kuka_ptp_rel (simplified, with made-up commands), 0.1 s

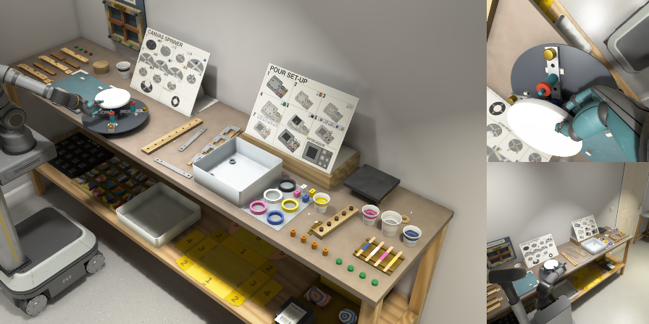R joints 5 -19 -57 127 40 48 95, 342 -268 970, 100 0 -6, -6 8 -100, 6, tips 13 28 104, 21 46 105, 6 48 105. Torso joints 418. Base. Camera -819 -2094 2248, 60 52 -61, 66 -75 -1

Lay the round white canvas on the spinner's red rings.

PTP_REL {A1 -1.25, A2 -0.49, A3 -1.11, A4 0.17, A5 -0.61, A6 -0.47, A7 0.23}
GRIP(0.0)
